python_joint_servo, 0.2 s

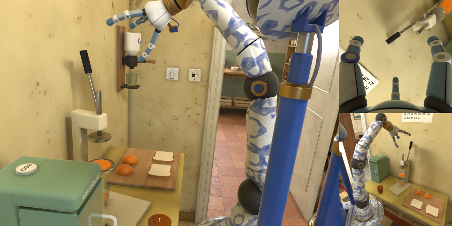R joints -67 0 -41 45 5 80 -123, 448 222 624, 69 44 -57, -71 59 -40, 142, tips 0 -82 147, 71 41 147, -71 41 146. Torso joints 377. Camera -286 667 629, 73 -62 -28, -64 -77 6
arm.servo_j([-1.174, 0.007, -0.711, 0.781, 0.093, 1.393, -2.152])
arm.gripper.move(0.142)
arm.move_thumb(0.000, -0.082, 0.147)
arm.move_index(0.071, 0.041, 0.147)
arm.move_middle(-0.071, 0.041, 0.146)
torso.move(0.377)

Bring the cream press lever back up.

finish()
